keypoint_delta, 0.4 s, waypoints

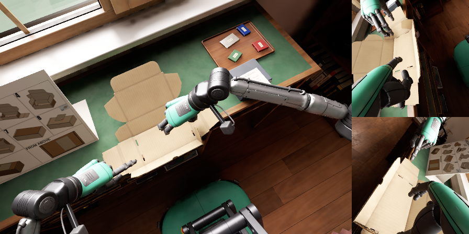R -15 592 202, -3 99 10, -93 1 -37, 78, tips 15 0 124, 24 93 125, 6 93 125, -10 40 66, -21 39 59. L -232 609 22, -9 99 -10, -68 -14 -72, 0, tips 32 -83 88, 26 -143 97, 6 -29 87, -10 -38 59, -21 -38 54. Base. Camera 1476, -4 93 36, 100 5 0

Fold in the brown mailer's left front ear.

R479568488503499506495499502t500500500i500500501m500500500r500500500l500500500 L479529448499497485495499488t500500500i500500500m500500490r500499500l500500500 B500500500
